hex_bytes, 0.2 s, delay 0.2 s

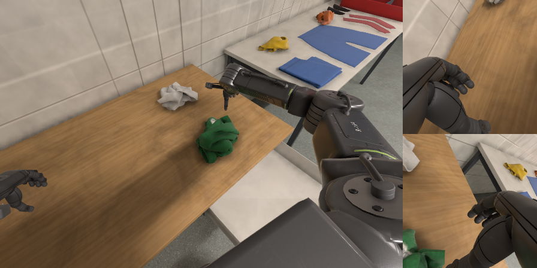R 108 531 624, 0 100 0, 22 0 97, 70, tips 12 -2 105, 18 80 105, 3 80 105, -11 81 102, -23 81 89. L -404 460 189, 0 100 -1, 9 -1 -100, 49, tips 12 -9 105, 18 -70 105, 3 -70 105, -11 -71 102, -23 -73 92. Base. Head -30 50. Camera 1482, 0 77 64, 100 0 0

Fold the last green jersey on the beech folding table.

7EA8548E78008008002BE7F880C800800800800800800800800800800800800800800800800800800800639800800800800800800800800800800800800800800800800800800800800
